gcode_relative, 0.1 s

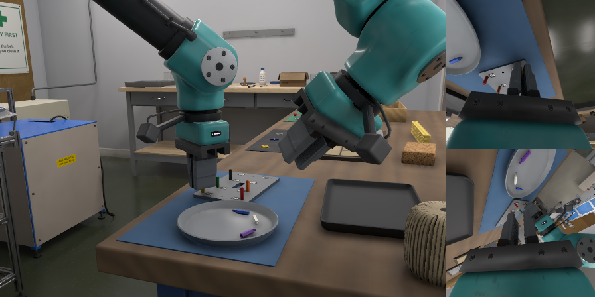R 705 -112 104, -13 68 -72, -79 37 49, 14. L 718 67 29, 0 0 -100, 35 94 0, 5. Camera 249 -349 224, 77 60 -22, 62 -79 -2

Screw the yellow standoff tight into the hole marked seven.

T2 G91 G1 X0.0 Y0.0 Z0.0 A0.0 B0.0 C4.8 S15.0
